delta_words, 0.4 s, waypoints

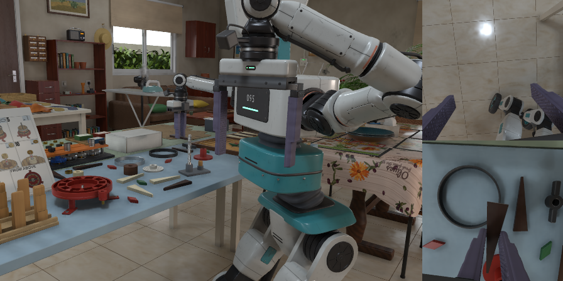R -137 333 1756, 0 100 0, 69 0 72, 21. L 80 156 665, 0 100 0, -83 0 56, 128. Base. Camera 427, 1 20 98, 100 -3 0

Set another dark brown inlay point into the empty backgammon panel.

R right 91 down 4 away 121 ccw 3 close 9 L right 0 B500500500
